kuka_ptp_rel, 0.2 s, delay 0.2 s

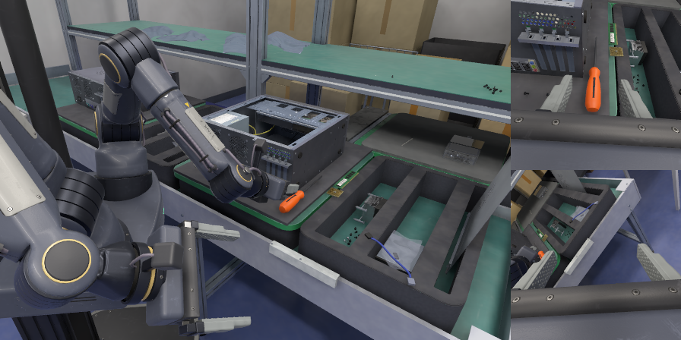R joints 5 -11 -52 127 60 51 87, 351 -385 307, 83 32 -46, 5 -87 -50, 110. L joints -69 67 -32 92 -55 62 -49, 499 3 216, 63 64 -44, 72 -70 0, 63. Torso joints 487. Camera 334 -728 672, 11 87 -49, 99 -12 2

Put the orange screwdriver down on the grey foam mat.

R: PTP_REL {A1 0.01, A2 0.02, A3 -0.03, A4 -0.03, A5 0.00, A6 0.05, A7 0.00}
L: PTP_REL {A1 -0.17, A2 -0.09, A3 0.02, A4 0.00, A5 0.12, A6 0.18, A7 -0.07}
